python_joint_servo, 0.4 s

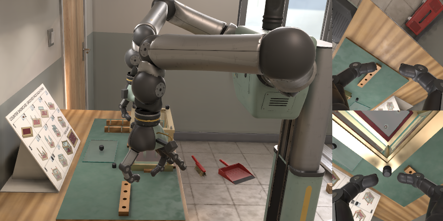R joints 114 16 -113 104 -69 18 41, 498 -47 202, 2 -1 -100, -72 70 -2, 28, tips 0 -24 129, 23 102 129, 0 22 131, -23 101 131. L joints 130 65 -129 114 -82 14 -10, 457 386 219, 0 -1 -100, 82 57 -1, 34, tips 0 27 129, 23 -102 129, 0 -25 131, -23 -100 131. Torso joints 791. Base. Camera 476 1161 656, -7 -95 -32, -100 6 5
right.servo_j([1.997, 0.274, -1.974, 1.812, -1.208, 0.309, 0.712])
right.gripper.move(0.028)
right.move_thumb(0.000, -0.024, 0.129)
right.move_index(0.023, 0.102, 0.129)
right.move_middle(0.000, 0.022, 0.131)
right.move_ring(-0.023, 0.101, 0.131)
left.servo_j([2.269, 1.129, -2.247, 1.986, -1.425, 0.246, -0.183])
left.gripper.move(0.034)
left.move_thumb(0.000, 0.027, 0.129)
left.move_index(0.023, -0.102, 0.129)
left.move_middle(0.000, -0.025, 0.131)
left.move_ring(-0.023, -0.100, 0.131)
torso.move(0.791)
base.move(0.000, 0.000, 0.000)

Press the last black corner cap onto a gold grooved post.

right.servo_j([1.999, 0.246, -1.999, 1.690, -1.220, 0.427, 0.881])
right.gripper.move(0.027)
right.move_middle(0.000, 0.021, 0.131)
right.move_ring(-0.023, 0.102, 0.129)
left.servo_j([2.268, 1.129, -2.248, 1.986, -1.424, 0.245, -0.184])
left.move_ring(-0.023, -0.104, 0.128)
